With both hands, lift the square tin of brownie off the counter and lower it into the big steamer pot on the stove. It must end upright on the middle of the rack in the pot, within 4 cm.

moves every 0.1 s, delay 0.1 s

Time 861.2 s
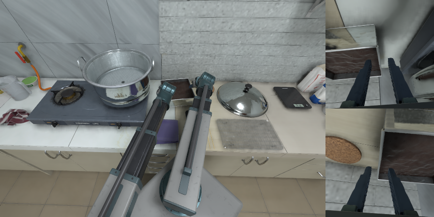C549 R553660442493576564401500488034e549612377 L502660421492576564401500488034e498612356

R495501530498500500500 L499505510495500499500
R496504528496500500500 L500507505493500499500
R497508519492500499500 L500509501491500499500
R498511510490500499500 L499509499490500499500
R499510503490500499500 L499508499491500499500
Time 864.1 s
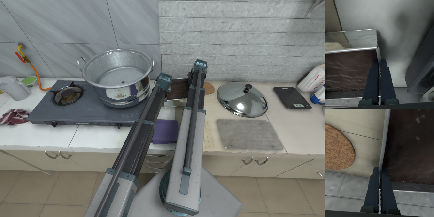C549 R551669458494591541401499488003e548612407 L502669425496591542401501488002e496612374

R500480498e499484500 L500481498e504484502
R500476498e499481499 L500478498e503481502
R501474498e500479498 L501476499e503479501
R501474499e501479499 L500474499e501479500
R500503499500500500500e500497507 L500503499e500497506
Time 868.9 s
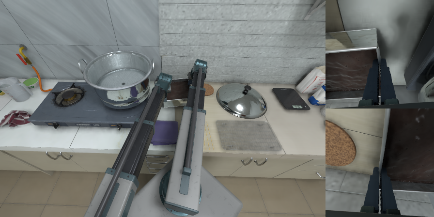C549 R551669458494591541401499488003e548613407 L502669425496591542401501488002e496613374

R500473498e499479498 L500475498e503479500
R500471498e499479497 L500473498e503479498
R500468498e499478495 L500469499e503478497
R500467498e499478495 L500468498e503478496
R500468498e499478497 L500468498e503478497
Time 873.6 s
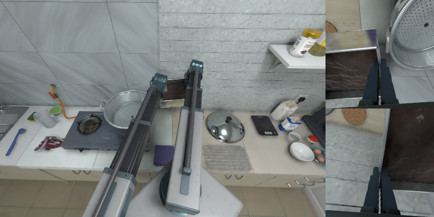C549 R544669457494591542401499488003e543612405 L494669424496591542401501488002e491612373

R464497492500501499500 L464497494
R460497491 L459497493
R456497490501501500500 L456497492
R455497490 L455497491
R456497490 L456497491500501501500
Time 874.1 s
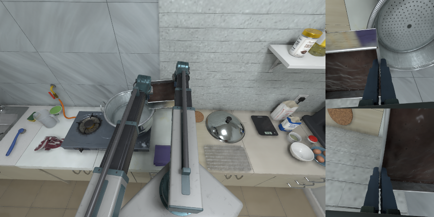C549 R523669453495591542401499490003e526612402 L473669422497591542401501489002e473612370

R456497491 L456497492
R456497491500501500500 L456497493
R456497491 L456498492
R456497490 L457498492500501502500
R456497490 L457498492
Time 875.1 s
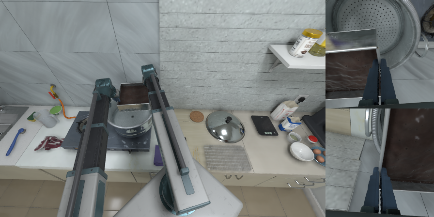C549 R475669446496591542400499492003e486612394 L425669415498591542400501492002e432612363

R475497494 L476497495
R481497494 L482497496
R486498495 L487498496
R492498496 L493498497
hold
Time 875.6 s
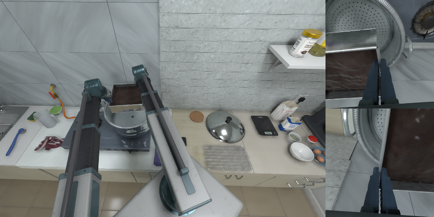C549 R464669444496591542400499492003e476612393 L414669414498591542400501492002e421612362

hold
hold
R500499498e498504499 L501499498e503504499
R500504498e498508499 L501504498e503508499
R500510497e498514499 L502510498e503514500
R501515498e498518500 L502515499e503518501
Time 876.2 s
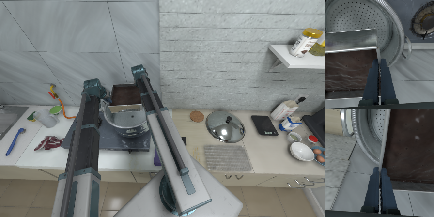C549 R464669444495591542400499492003e475612393 L413669414498591542400501492002e420612362

R501519498e498520502 L502519499e502520503
R500524498e498522504 L502524499e502522504
R500524497e498522503 L501524498e502522504
R500523497e498521502 L501523498e503521502
R500523497e498521502 L502523498e503521502
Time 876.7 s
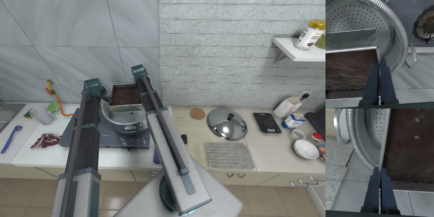C549 R464669444496591541400499492003e475612394 L413669414498591541400501492002e420612362

R500523498e498521502 L502523498e503521502
R500522498e499521501 L502522499e503521502
R501523497e499521502 L501523499e503521502
R501523497e498521501 L501523499e503521502
R500523498e498521502 L501523499e503521502
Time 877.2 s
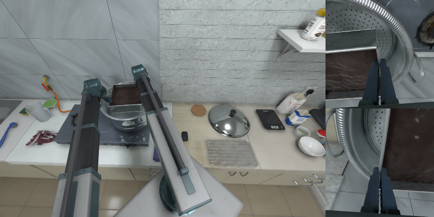C549 R464669444496591541400499492003e475612394 L413669414498591541400501492002e420612363

R500522498e498522501 L501522498e503522501
R500523497e498522501 L502523498e503522501
R501523497e498521502 L502523498e503521502
R500523498e498522502 L501523499e503522502
R500522498e498522501 L501522499e503522501
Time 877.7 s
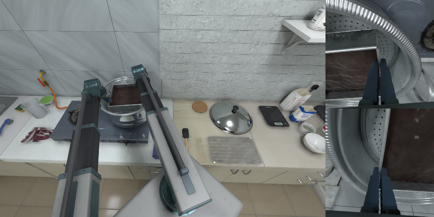C549 R464669444496591541400499492003e475612394 L413669414498591541400501492002e420612363

R500519498e499521499 L501519499e503521499
R501514498e499519497 L502514499e503519497
R501507498e499512498 L502507499e503512499
Re498505501 Le503505501
hold
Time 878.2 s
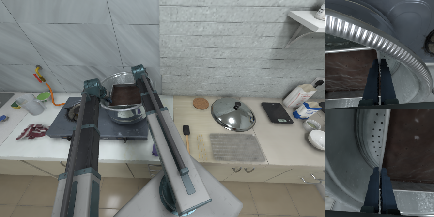C549 R464669444495591542400499492003e475612393 L413669414498591542400501492002e420612362

R500497497
hold
R500498498
R500498498500500499500
L502498499
R500499498 L502499499
hold
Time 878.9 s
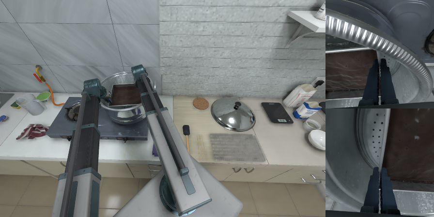C549 R464669444496591542400499492003e475612393 L413669414498591541400501492002e420612362

R500500498e499504499 L502500498e503504499
R500500497e499505500 L502500498e503505500
R500501498e499505499 L501501499e503505499
R500501498e499506499 L501501499e502506500
R500502498e499506499 L502502499e503506499
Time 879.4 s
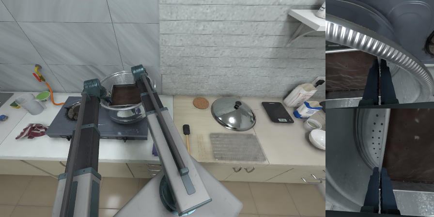C549 R464669444496591542400499492003e475612393 L413669414498591542400501492002e420612362

R501502498e499506499 L502502499e503506499
R501502498e499506499 L502502499e503506499
R500495498500500500500e500498499 L500496498500500500500e499498500
Re500497500 Le500497500
hold
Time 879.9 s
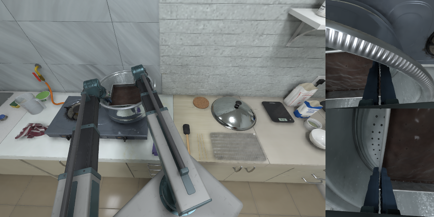C549 R464669444495591542400499492003e475612393 L413669414498591542400502492002e420612362

hold
hold
R500498498500500499513 L500499498500500501513
hold
hold
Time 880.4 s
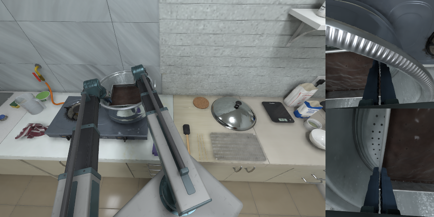C549 R464669444496591542400499492003e475612393 L413669414498591542400502492002e420612362

hold
R501498499500500500500
hold
hold
hold
hold
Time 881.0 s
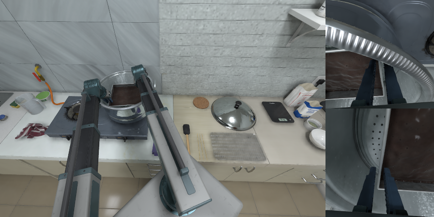C549 R464669445496591542400499492016e475612394 L413669414497591542400501492015e420612362

hold
R500496498 L500496499
R500491498e499493500 L500491499e499493500
R500483499e499486500 L500484498e499486500
R500476499e500481499 L500477498e499481499
R500471498e500478497 L500471498e499478497
R500470498e500478496 L500470499e500478497
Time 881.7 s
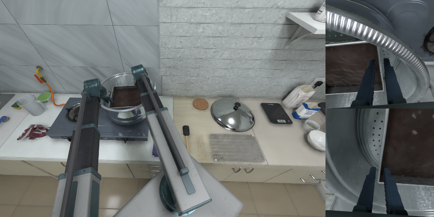C549 R464669445496591542400499492016e475612393 L413669414497591542400501492015e420612362

R500471499e500479498 L500472499e499479499
R500471499e500478499 L500471499e499478499
R500472499e500479500 L500472499e499479499
R500472498e500478499 L500472498e499478500
R500472498e500479500 L500473498e499479500
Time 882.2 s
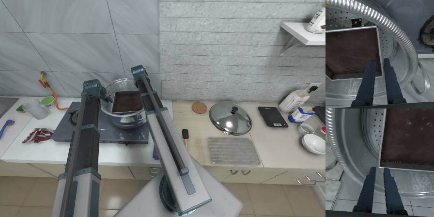C549 R464668445495590544400499492016e475612393 L413669414497590543400501492015e420612361

R500476499e499479502 L500476499e499479503
R500483499e499483504 L500483499e499483505
hold
hold
R500496497503500500540 L500496497503500500540
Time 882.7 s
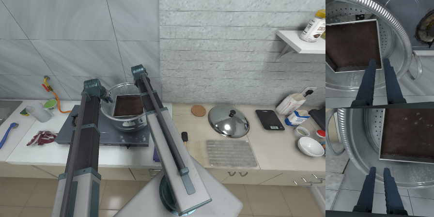C549 R464669445496591542400499492016e475612394 L413669414497591542400501492015e420612362

R501491495507500501540 L499492495507500500540
R502486487511500501540 L499487487511500501540
R503484478512500500540 L500484478512500502540
R504486467510500500540 L501486467510500501540
R504490461506500500530 L502490461506500501540
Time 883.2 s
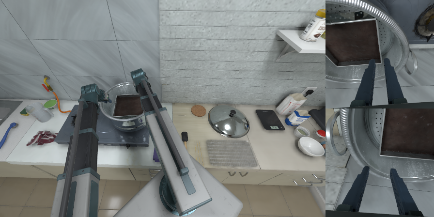C549 R465665440495584554400500492050e477612381 L413665409496584554400501492024e421612350

R503495463 L503495463503500500540
R503497469 L503498469501500500527
R502499477500500500500 L501499477
R501499483 L501499483
R501499491 L501499491
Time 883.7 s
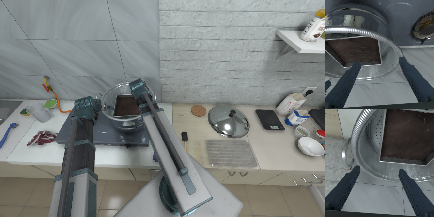C549 R466663422495581559400500492080e479612362 L414663392496581559400500492080e423612330

hold
hold
hold
hold
hold
R500498497 L500499498
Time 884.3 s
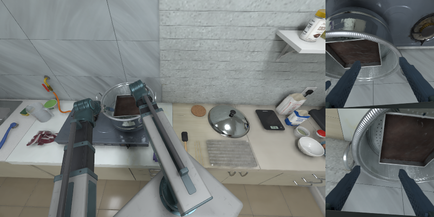C549 R466663420495581559400500492080e480612360 L414663390496581559400500492080e423612328

L501499497
hold
hold
hold
hold
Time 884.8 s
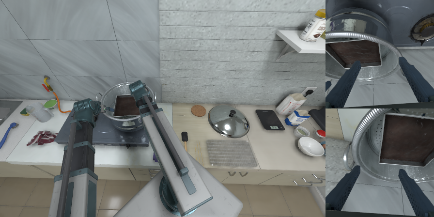C549 R466663420495581559400500492080e480612360 L414663389496581559400500492080e423612328

hold
hold
hold
hold
hold
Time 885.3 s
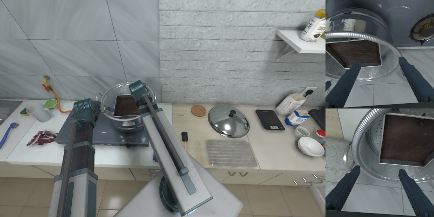C549 R466663420495581559400500492080e480612360 L414663389496581559400500492080e423612328

done
